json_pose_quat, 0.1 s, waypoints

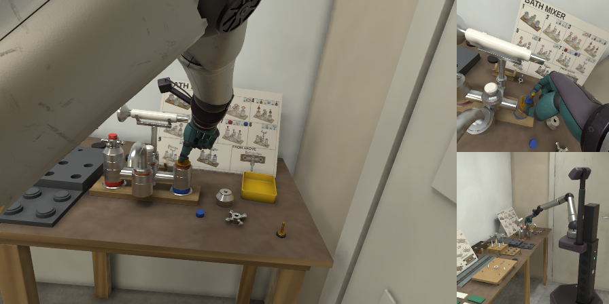R 646 -13 129, -2 31 -95, 99 15 3, 17, tips 15 24 125, 15 68 125, 7 44 69, -10 40 63, -22 40 57. Base. Camera 35 -283 407, 90 23 -36, 29 -95 12
{"arm": {"position": [0.646, -0.013, 0.129], "rotation": [0.108, -0.641, -0.752, -0.113], "gripper": 0.017, "thumb": [0.015, 0.024, 0.125], "index": [0.015, 0.068, 0.125], "middle": [0.007, 0.044, 0.069], "ring": [-0.010, 0.040, 0.063], "little": [-0.022, 0.040, 0.057]}, "base": [0.000, 0.000, 0.000]}

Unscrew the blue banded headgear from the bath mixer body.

{"arm": {"position": [0.644, -0.014, 0.128], "rotation": [0.077, -0.802, -0.577, -0.137], "gripper": 0.016, "thumb": [0.015, 0.025, 0.125], "middle": [0.006, 0.044, 0.071], "ring": [-0.010, 0.041, 0.066], "little": [-0.021, 0.040, 0.058]}, "base": [0.000, -0.001, 0.000]}
